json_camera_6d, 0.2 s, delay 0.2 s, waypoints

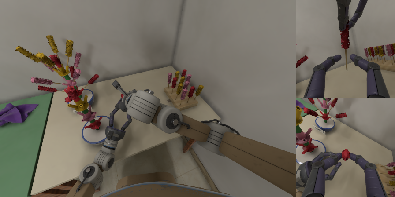R -103 -3 497, -39 -10 91, 70 -67 23, 14, tips 0 -16 145, 0 15 146. L -122 55 562, 29 -91 30, 96 29 -5, 22, tips 0 20 146, 0 -19 147. Base. Head -6 49. Camera 624, 0 -66 -75
{"right": {"position": [-0.103, -0.003, 0.497], "rotation": [-0.592, -0.733, -0.334, 0.703, -0.673, 0.230], "gripper": 0.014, "thumb": [0.000, -0.016, 0.145], "index": [0.000, 0.015, 0.146]}, "left": {"position": [-0.122, 0.055, 0.562], "rotation": [0.037, -0.303, -0.952, 0.957, 0.285, -0.054], "gripper": 0.022, "thumb": [0.000, 0.020, 0.146], "index": [0.000, -0.019, 0.147]}, "base": [0.000, 0.000, 0.000], "head": [-0.100, 0.849]}

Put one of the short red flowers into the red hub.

{"right": {"position": [-0.103, -0.003, 0.497], "rotation": [-0.592, -0.734, -0.333, 0.704, -0.672, 0.230], "gripper": 0.001, "thumb": [0.000, -0.009, 0.143], "index": [0.000, 0.004, 0.142]}, "left": {"position": [-0.112, 0.024, 0.572], "rotation": [0.026, -0.324, -0.946, 0.957, 0.280, -0.070], "gripper": 0.009, "thumb": [0.000, 0.012, 0.146], "index": [0.000, -0.012, 0.147]}, "base": [0.000, 0.000, -0.001], "head": [-0.102, 0.850]}
